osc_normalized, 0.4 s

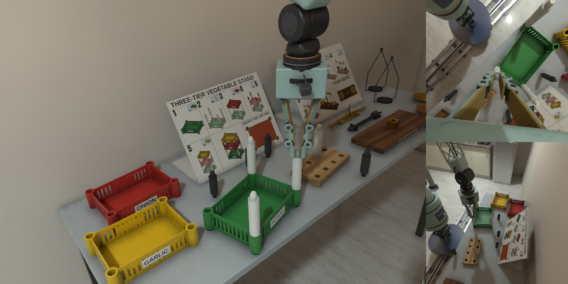R 528 -63 199, 0 0 -100, 78 62 0, 14. Base. Camera 21 591 683, 71 -51 -48, -62 -78 -9

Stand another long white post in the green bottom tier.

[0.000, 0.000, 0.000, 0.000, 0.000, 0.000, 0.53, 0.000, 0.000, 0.000]
